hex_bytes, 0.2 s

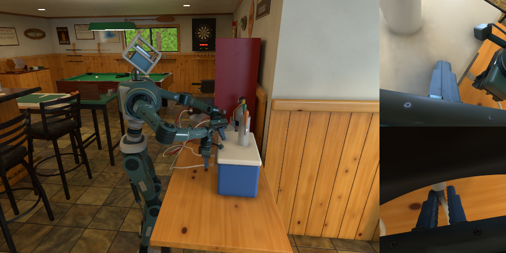R 89 694 1187, 1 100 1, -13 1 -99, 15. L 196 560 1266, 26 62 -74, -94 0 -33, 0. Base. Camera 1605, 0 36 93, 100 1 0

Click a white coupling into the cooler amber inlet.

8348017FF800800800DD1800800800800800800FFF800800800
